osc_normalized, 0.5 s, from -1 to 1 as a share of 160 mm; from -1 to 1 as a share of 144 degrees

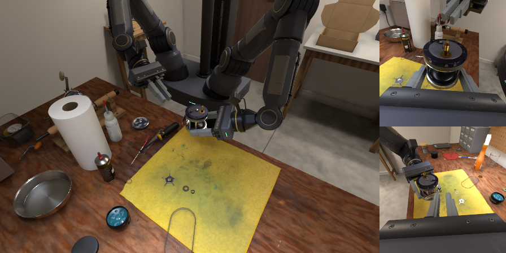R 463 146 209, 21 88 -42, 98 -19 8, 13. L 435 250 127, 30 -89 -34, -95 -32 0, 69. Base. Camera 863 514 594, -60 -41 -69, -56 83 0

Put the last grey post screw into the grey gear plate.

[0.043, 0.046, -0.154, -0.136, 0.025, 0.039, 0.77, -0.061, 0.335, 0.000, 0.000, 0.000, 0.000, -0.08, 0.000, 0.000, 0.000]
